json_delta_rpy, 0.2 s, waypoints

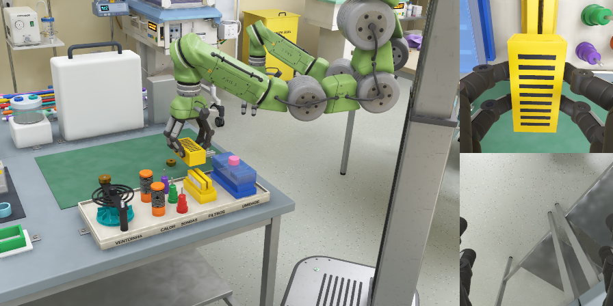R 442 -194 68, 0 0 -100, 1 100 0, 126, tips 18 -74 147, 18 74 147, -18 74 147, -18 -74 147. L 468 339 120, 0 0 -100, 65 76 0, 39, tips 19 27 146, 18 -28 146, -18 -28 146, -18 27 146. Base. Camera 11 1389 650, 28 -86 -43, -95 -32 3

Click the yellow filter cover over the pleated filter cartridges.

{"right": {"position": {"x": -0.1, "y": 0.6, "z": 0.2}, "rotation": {"roll": 0.1, "pitch": 0.0, "yaw": 0.0}}, "left": {"position": {"x": -0.1, "y": 0.5, "z": -0.2}, "rotation": {"roll": 0.1, "pitch": 0.0, "yaw": 0.0}, "grip": 0.19, "thumb": {"thumb_x": -0.1, "thumb_y": -33.4, "thumb_z": -16.3}, "index": {"index_x": 0.0, "index_y": 46.6, "index_z": -25.8}, "middle": {"middle_x": 0.0, "middle_y": 47.5, "middle_z": -26.7}, "ring": {"ring_x": 0.0, "ring_y": -47.7, "ring_z": -27.4}}, "base": {"forward": -32.2, "left": 28.8, "turn_left": 0.1}}
